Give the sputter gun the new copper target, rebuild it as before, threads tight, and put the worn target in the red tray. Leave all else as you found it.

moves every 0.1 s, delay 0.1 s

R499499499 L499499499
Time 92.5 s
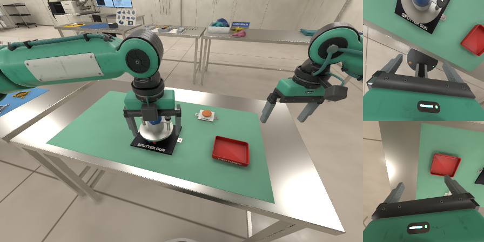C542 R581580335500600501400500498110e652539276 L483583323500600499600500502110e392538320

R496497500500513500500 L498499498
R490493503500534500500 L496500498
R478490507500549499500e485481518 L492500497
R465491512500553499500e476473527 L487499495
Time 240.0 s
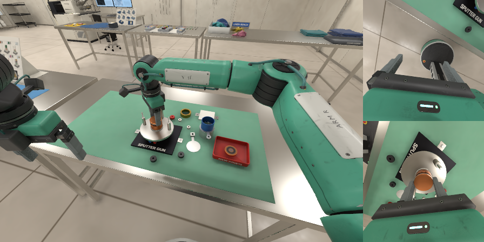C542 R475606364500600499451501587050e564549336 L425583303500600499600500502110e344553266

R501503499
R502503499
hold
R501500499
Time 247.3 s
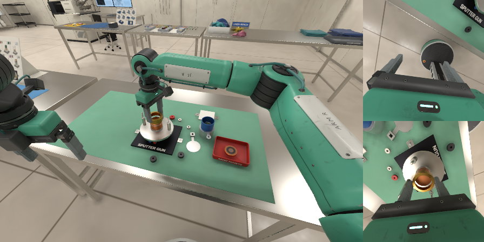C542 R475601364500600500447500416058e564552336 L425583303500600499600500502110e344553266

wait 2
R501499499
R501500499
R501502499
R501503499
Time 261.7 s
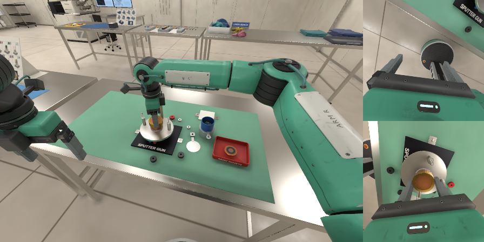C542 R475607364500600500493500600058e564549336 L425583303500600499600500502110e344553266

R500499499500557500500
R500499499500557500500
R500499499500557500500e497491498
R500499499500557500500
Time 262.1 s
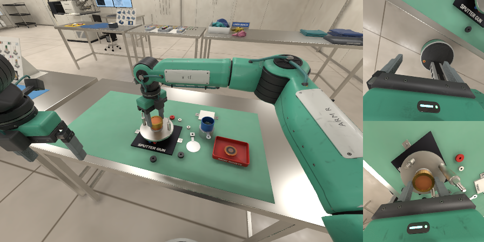C542 R475607364500600500570500572058e564546336 L425583303500600499600500502110e344553266

R501499499500557499500
R501499499500557499500
R501499499500557499500
R501499499500557499500
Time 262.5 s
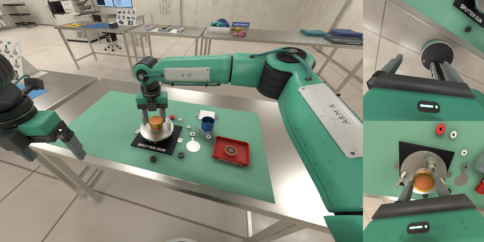C542 R475607364499600500599501486058e564541335 L425583303500600499600500502110e344553266

R501499499500557499500
R501499499500555499500
R501499499500543499500
R501499499499527499510
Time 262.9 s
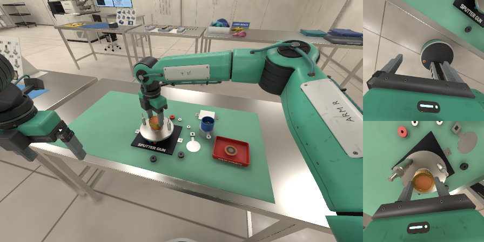C542 R475607364499600501565501424058e563538334 L425583303500600499600500502110e344553266

R501499499499513499507
hold
hold
R501499499500496500500
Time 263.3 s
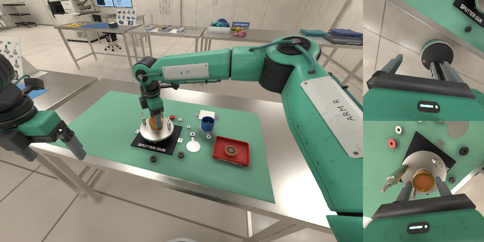C542 R475607364500600500544500410065e562537333 L425583303500600499600500502110e344553266

R501499499500477500500
R501499499500457500500
R502499499500446501500
R501499499500444501500
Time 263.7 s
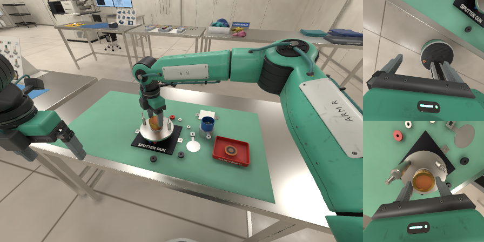C542 R475607364501600500570500429065e562539334 L425583303500600499600500502110e344553267

R501499499500444500500e500508502
R501499499500444500500
R501499499500444501500
R501500499500443501500
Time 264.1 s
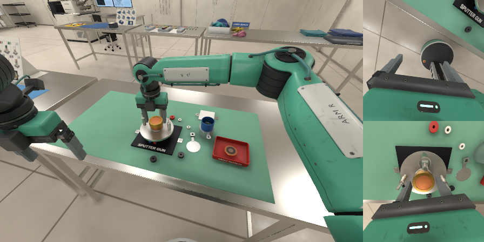C542 R475607364500600500599500513065e564544335 L425583303500600499600500502110e344553266

R501499499500443501500
R501498499500444501500
R501499499500444501500
R501499499501444500500
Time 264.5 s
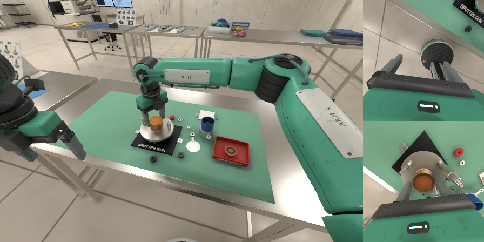C542 R475607364500600500566501575065e564547336 L425583303500600499600500502110e344553266

R501499499501444500500
R501499498500444501500e498505501
R501499499499444501500
R501499499500444500500
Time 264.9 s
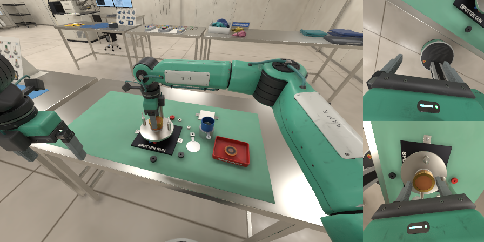C542 R475607364500600500489500599065e565549336 L425583303500600499600500502110e344553266

R501500499500444500500
R501499499500443501500
R501499499500444501500
R501499499500444500500
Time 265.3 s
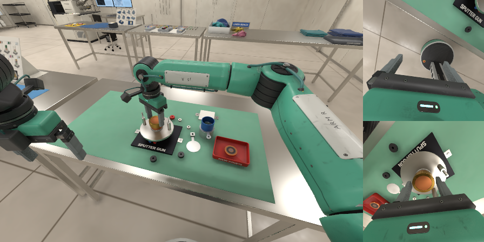C542 R475607364500600499414500551065e565552337 L425583303500600499600500502110e344553266

R501499499500444500500
R501499499500443501500
R501499499500443501500e500502500
R501499499500448500500
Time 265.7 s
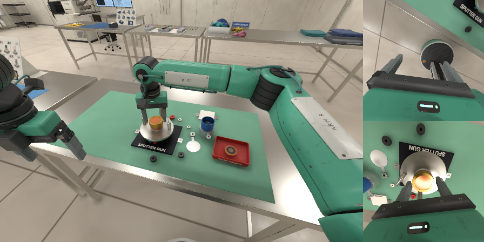C542 R475607364500600499402500481065e565554337 L425583303500600499600500502110e344553266

R501499499500467500500
hold
R502499499500498500500
R501499499501500500460
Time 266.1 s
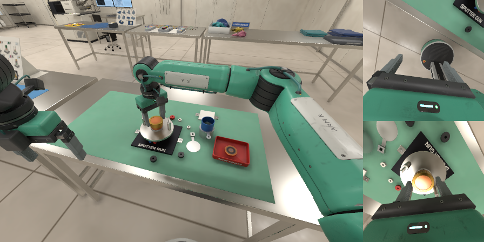C542 R475607364500600499423500436065e564554337 L425583303500600499600500502110e344553266

R501499499501500500460
R501499499500500500460
R501499499500500500490
R501499499500500500490
R501499499500500500490
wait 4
R501499499500523500504
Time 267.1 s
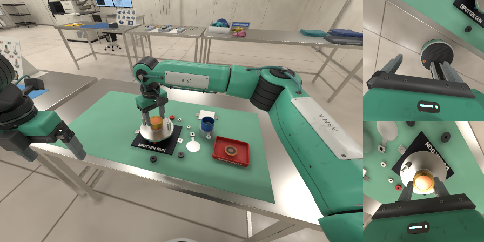C542 R475607364501600500423500436057e564554337 L425583303500600499600500502110e344553266

R501499499500546500500
R501499499500556500500
R501499499500556500500
R501499499500556499500
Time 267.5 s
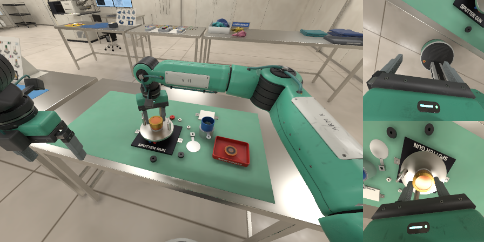C542 R475607364500600500401500484058e565553337 L425583303500600499600500502110e344553266

R501499499500556499500
R500499499500556499500
R501499499500556499500
R501499499499556499500e497493499
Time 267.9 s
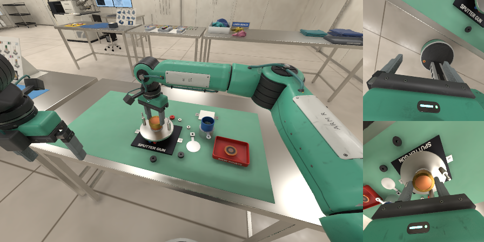C542 R475607364499600500427499569058e565551336 L425583303500600499600500502110e344553266

R501499499499556499500
R500499499499556499500
R500499499499556499500
R500499499499556500500
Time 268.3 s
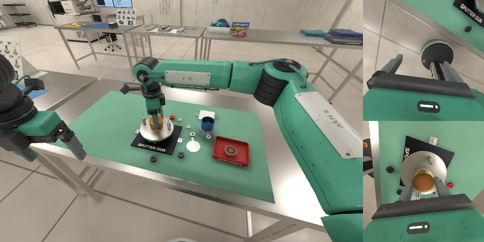C542 R475607364500600501501499600058e564548336 L425583303500600499600500502110e344553267

R500499499499556500500
R500499499500556500500
R500499499500556500500
R501499499500556500500
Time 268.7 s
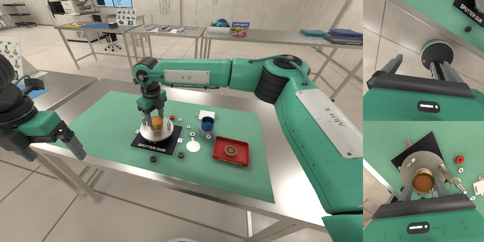C542 R475607364500600500574500567058e564546336 L425583303500600499600500502110e344553266

R501499499500556500500
R501499499500556500500e496490498
R501499499500556500500
R501499499500556499500
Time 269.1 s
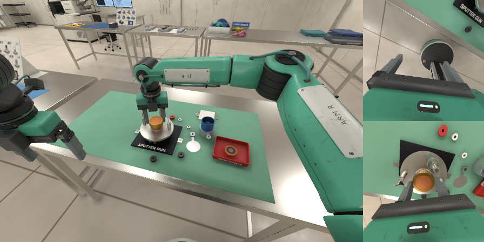C542 R475607364500600501600500492058e564541335 L425583303500600499600500502110e344553266

R501499499500555499500
R501499499500550499500
R501499499500544499500
R501499499499541499500
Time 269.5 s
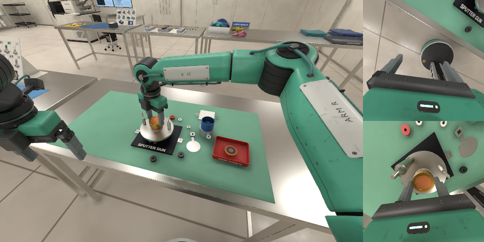C542 R475607364500600501572501431058e563539334 L425583303500600499600500502110e344553267

R501499499499538499500
R501499499499526500500
R501499499500512500504
hold
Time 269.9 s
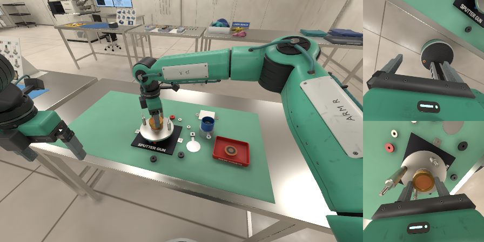C542 R475607364500600500530500405059e562536333 L425583303500600499600500502110e344553267

hold
hold
hold
R501499499500512500500
R501499499500522500500
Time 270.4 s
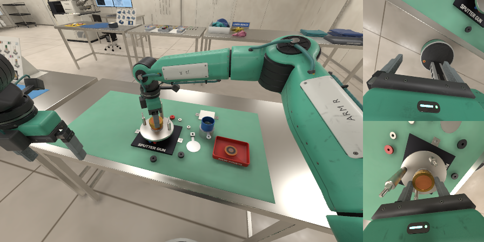C542 R475607364501600500524500403059e562536333 L425583303500600499600500502110e344553266

R501499499500517500500
hold
hold
R501499499500502500510
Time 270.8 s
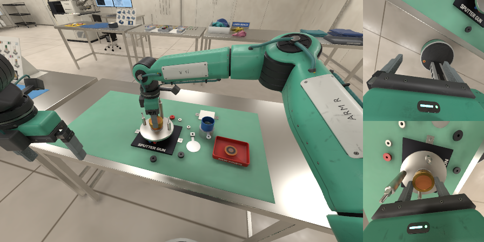C542 R475607364501600500511500401058e562535333 L425583303500600499600500502110e344553266

R501499499500502500508
hold
hold
R502498499
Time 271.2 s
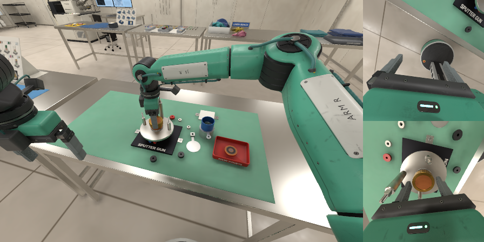C542 R475607364501600500509500400068e561535333 L425583303500600499600500502110e344553266

R502490499
R502479499500498500500
R506466499500485500500
R514460500500471501521
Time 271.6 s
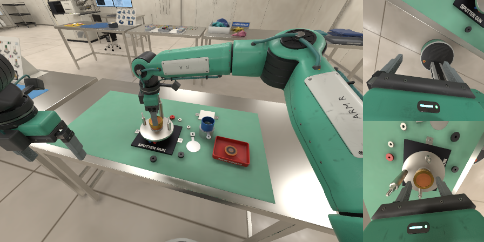C542 R476599364501600500517500402066e563532332 L425583303500600499600500502110e345553266

R529467501500460501500
R543479502500454500500
R551490502500451500500
R552499502500450500500
